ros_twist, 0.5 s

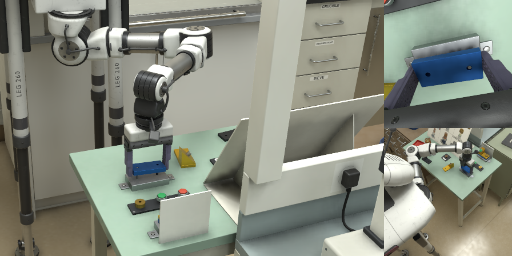R 689 102 45, 1 -1 -100, 9 -100 1, 86. Camera 1990 -285 908, -82 31 -48, 33 94 5

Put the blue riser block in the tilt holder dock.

twist: {linear: {x: 0.000, y: 0.000, z: -0.013}, angular: {x: 0.02, y: 0.03, z: 0.00}}
gripper: {position: 0.077}
